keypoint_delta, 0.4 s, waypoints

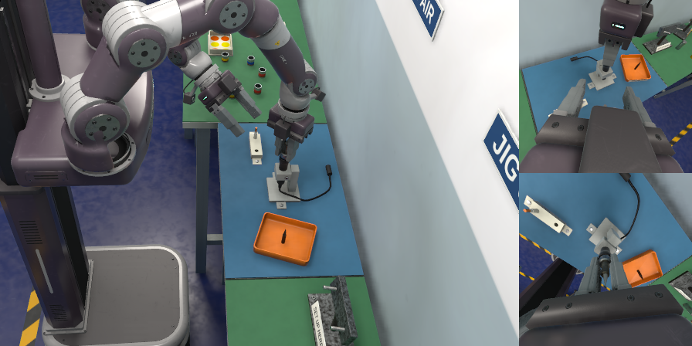R 145 934 946, 0 100 -1, 83 0 -56, 21. L 48 898 1006, 71 57 -41, -50 0 -86, 70. Base. Camera 1077, 6 73 68, 100 -9 0

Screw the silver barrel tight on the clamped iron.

R500500500480500495518500505 L500500500501500500501500500 B500500500
